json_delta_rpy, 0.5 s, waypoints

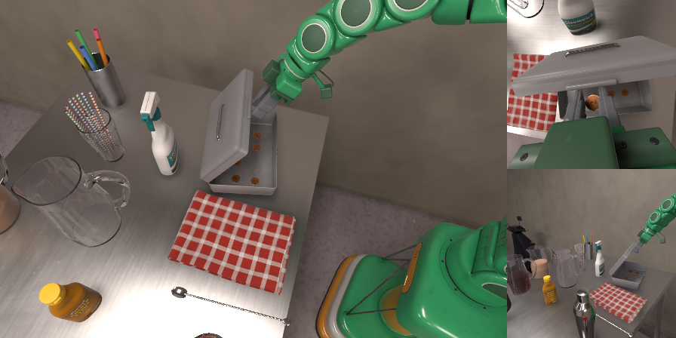R 692 26 1107, 42 32 -85, 51 -86 -7, 23. Camera 462 474 1647, 24 -47 -85, -86 -52 4

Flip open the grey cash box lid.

{"arm": {"position": {"x": 69.7, "y": 36.9, "z": 29.6}, "rotation": {"roll": -9.6, "pitch": 11.0, "yaw": -2.1}, "grip": 0.20}}
